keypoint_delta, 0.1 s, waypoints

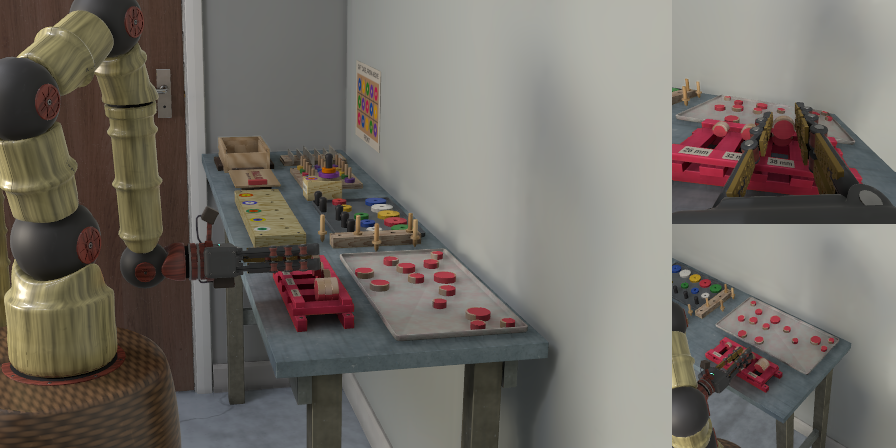R -49 510 1640, 98 0 20, 20 -20 -96, 33. Base. Camera 600, 0 27 96, 100 -1 0

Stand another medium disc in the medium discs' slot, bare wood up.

R504518500501498494498501506 B500500500
